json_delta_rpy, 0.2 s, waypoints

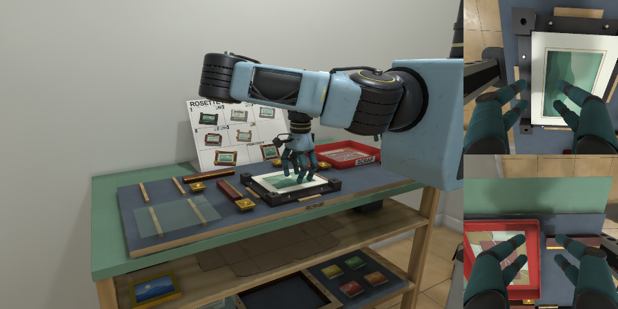R 450 -321 109, 0 3 -100, -100 0 0, 44, tips 19 -30 131, 19 30 131, -19 30 131, -19 -30 131. L 364 154 81, 0 -1 -100, 100 4 0, 41, tips 19 29 131, 19 -28 131, -19 -28 131, -19 28 131. Base. Camera -311 668 416, 87 -38 -31, -41 -91 -2

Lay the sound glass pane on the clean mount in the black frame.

{"right": {"position": {"x": -7.6, "y": 67.4, "z": -0.8}, "rotation": {"roll": 2.8, "pitch": -0.2, "yaw": 0.0}, "thumb": {"thumb_x": 0.0, "thumb_y": -0.4, "thumb_z": 0.0}, "index": {"index_x": 0.0, "index_y": -0.6, "index_z": -0.1}, "middle": {"middle_x": 0.0, "middle_y": 0.1, "middle_z": 0.0}, "ring": {"ring_x": 0.0, "ring_y": -0.2, "ring_z": 0.0}}, "left": {"position": {"x": 2.3, "y": 26.6, "z": 13.4}, "rotation": {"roll": -1.3, "pitch": 2.1, "yaw": 17.0}, "grip": 0.40, "thumb": {"thumb_x": 0.0, "thumb_y": 1.2, "thumb_z": -0.2}, "index": {"index_x": 0.0, "index_y": -1.8, "index_z": -0.1}, "middle": {"middle_x": 0.0, "middle_y": -1.8, "middle_z": -0.1}, "ring": {"ring_x": 0.0, "ring_y": 1.8, "ring_z": -0.1}}, "base": {"forward": 0.0, "left": -0.1, "turn_left": 0.0}}
